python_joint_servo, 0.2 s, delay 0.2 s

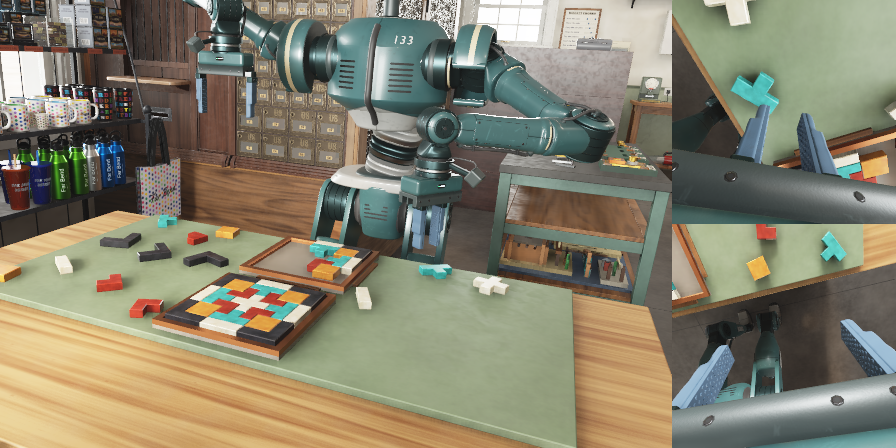R joints -18 121 28 132 -63 76 -129, 316 -271 276, 0 0 -100, 0 -100 0, 110. L joints 56 51 -68 113 -111 94 -67, 408 216 86, 0 1 -100, 83 -56 0, 30. Torso joints 439. Base. Camera 1379 411 403, -89 -34 -29, -37 93 5
right.servo_j([-0.314, 2.116, 0.497, 2.306, -1.095, 1.321, -2.245])
right.gripper.move(0.110)
left.servo_j([0.981, 0.882, -1.179, 1.968, -1.942, 1.640, -1.162])
left.gripper.move(0.030)
torso.move(0.439)
base.move(0.000, 0.000, 0.000)

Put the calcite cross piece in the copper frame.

right.servo_j([-0.315, 2.117, 0.497, 2.306, -1.095, 1.321, -2.246])
left.servo_j([0.862, 1.117, -1.129, 1.949, -1.924, 1.491, -1.070])
